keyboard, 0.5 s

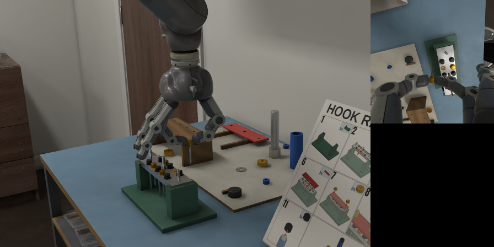R -11 393 1079, 0 100 0, -98 0 -21, 9, tips 0 -19 157, 30 109 169, 0 14 160, -30 108 169. Base. Camera 540, -2 31 95, 100 5 0

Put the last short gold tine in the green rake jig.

> a31 f8 s9 k1 x9
